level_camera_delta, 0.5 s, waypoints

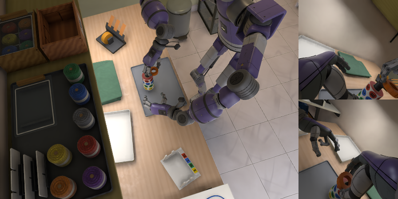R -55 1057 717, 0 100 0, -75 1 -66, 42, tips 15 17 124, 24 74 125, 7 75 125, -10 42 56. L -55 1099 582, -23 42 88, 97 0 25, 70, tips 15 -4 124, 24 -89 126, 6 -89 126, -10 -40 66. Base. Camera 1265, -6 89 46, 100 7 0

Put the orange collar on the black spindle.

R463502512500513500485t501513498i499493499m500493498r500500500 L500500500500500500499i500501500m500500500r500500500
